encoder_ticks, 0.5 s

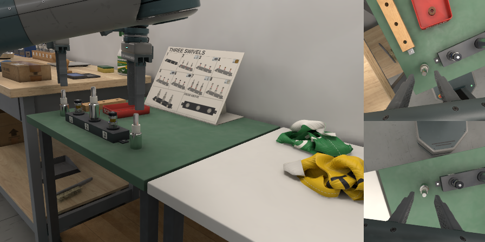R joints 109 51 -99 121 103 -89 85, 506 -248 133, 0 0 -100, 28 96 0, 54. L joints 99 46 -85 126 102 -96 -111, 474 201 133, 0 0 -100, -21 -98 0, 54. Torso joints 584. Base. Camera 47 -940 323, 65 71 -28, 74 -67 4
3293,2624,918,3421,3223,1038,3020,54,3178,2573,1081,3484,3207,959,781,54,584,0,0,2048

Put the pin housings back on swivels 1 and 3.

3198,2627,875,3442,3111,1109,3039,54,3082,2578,1028,3505,3081,1018,786,54,588,0,0,2048
